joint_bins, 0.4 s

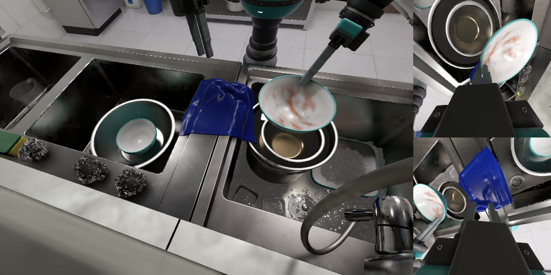R joints 97 52 -77 113 -82 87 -85, 406 -117 424, 19 25 -95, -51 -80 -31, 28. L joints 52 54 -35 125 -102 92 -50, 403 143 373, 34 -35 -88, 89 -20 42, 2. Torso joints 129. Camera 820 49 727, -47 -23 -85, -30 95 -9

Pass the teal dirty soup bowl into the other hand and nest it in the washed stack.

125 136 130 148 119 114 167 89 148 93 110 104 136 135 84 1 128
